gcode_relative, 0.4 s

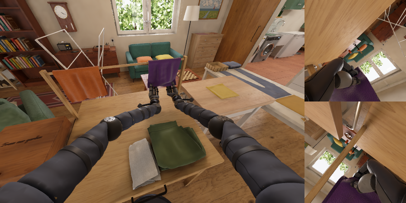R 859 -167 995, 80 13 59, 58 10 -81, 0, tips 14 38 125, 18 51 126, 4 50 126, -12 47 122, -28 49 109. L 805 9 1006, 81 6 58, -58 -4 81, 0, tips 16 -39 126, 22 -54 127, 4 -50 127, -12 -48 122, -28 -49 109. Base. Head 0 41. Camera 134 0 1438, 75 0 -66, 0 -100 0

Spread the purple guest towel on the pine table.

T1 G91 G1 X-14.5 Y-4.7 Z3.3 A0.0 B0.0 C-0.5 S0.2
T2 G91 G1 X-13.7 Y-2.7 Z0.8 A0.0 B-0.5 C0.4 S0.0
T2 M100 (thumb) 3.5 -20.8 -14.6
T2 M100 (index) -1.6 11.9 -6.6
T2 M100 (middle) -0.1 6.2 -3.8
